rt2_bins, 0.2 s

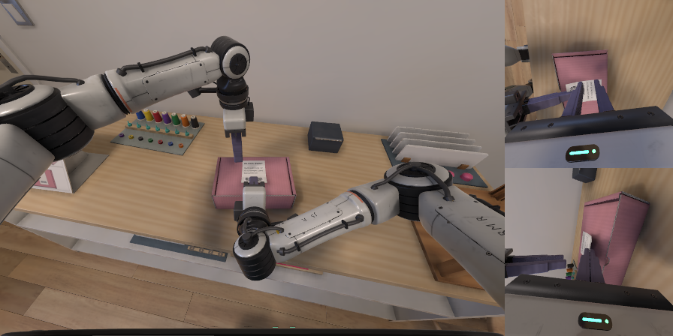R 479 -4 101, 91 0 -42, -42 0 -91, 0. L 541 42 156, 2 0 -100, 100 8 2, 27. Base. Head 0 49. Camera 148 0 539, 66 0 -75, 0 -100 0

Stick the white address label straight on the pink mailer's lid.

0 127 128 125 128 131 128 255 130 118 125 129 128 118 201 128 128 128 128 128
